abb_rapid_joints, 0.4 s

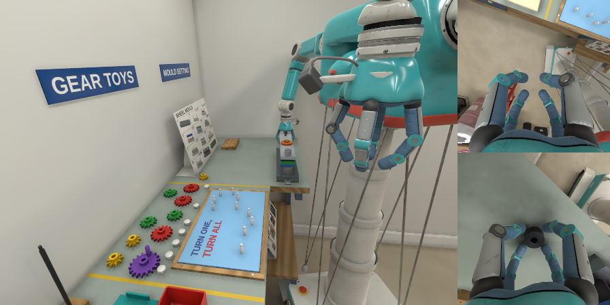R joints 3 92 -75 105 58 -22 -31, 124 -557 17, -1 1 -100, 39 92 0, 40, tips 0 -26 123, 27 0 123, 0 27 124, -27 0 123. L joints 26 93 -20 130 -83 91 3, 312 400 345, 1 0 -100, 72 -69 0, 30, tips 0 22 123, 21 0 123, 0 -21 123, -21 0 123. Torso joints 603. Base. Camera 510 667 477, -3 -93 -37, -100 6 -7
T_ROB_R: MoveAbsJ [3.4,91.9,-74.8,104.8,57.5,-22.3,-30.9], vmax, fine, tool0;
T_ROB_R: g_MoveTo 40.1;
T_ROB_R: Set_thumb [0.0,-26.3,123.2];
T_ROB_R: Set_index [27.4,0.0,123.2];
T_ROB_R: Set_middle [0.0,27.1,123.7];
T_ROB_R: Set_ring [-27.3,0.0,123.2];
T_ROB_L: MoveAbsJ [26.4,93.4,-20.1,129.9,-83.4,90.6,2.7], vmax, fine, tool0;
T_ROB_L: g_MoveTo 29.5;
T_ROB_L: Set_thumb [0.0,22.0,123.3];
T_ROB_L: Set_index [21.2,0.0,123.0];
T_ROB_L: Set_middle [0.0,-21.0,122.7];
T_ROB_L: Set_ring [-21.0,0.0,122.9];
Set_torso [602.7];
Set_base [0.0,0.0,0.0];

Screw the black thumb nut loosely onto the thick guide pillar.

T_ROB_R: MoveAbsJ [3.4,91.9,-74.8,104.7,57.6,-22.3,-30.9], vmax, fine, tool0;
T_ROB_R: g_MoveTo 14.3;
T_ROB_R: Set_thumb [0.0,-18.3,123.2];
T_ROB_R: Set_index [19.5,0.0,123.2];
T_ROB_R: Set_middle [0.0,17.7,123.2];
T_ROB_R: Set_ring [-19.4,0.0,123.2];
T_ROB_L: MoveAbsJ [39.3,74.5,-32.2,137.7,-92.1,100.0,28.9], vmax, fine, tool0;
T_ROB_L: g_MoveTo 49.1;
T_ROB_L: Set_thumb [0.0,31.1,123.2];
T_ROB_L: Set_index [31.0,0.0,123.0];
T_ROB_L: Set_middle [0.0,-31.1,122.6];
T_ROB_L: Set_ring [-31.1,0.0,122.9];
